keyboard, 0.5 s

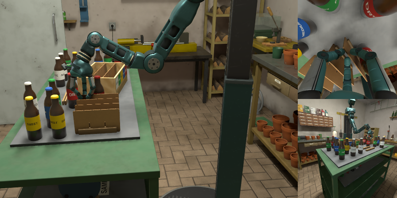R -287 453 1234, 0 100 0, 81 0 59, 17, tips 0 -17 153, 15 8 153, -15 9 152. Base. Camera 1422, 0 36 93, 100 1 0

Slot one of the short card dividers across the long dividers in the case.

> f1 x17 thumb 0 6 0 index -2 -1 -1 middle 6 -4 0
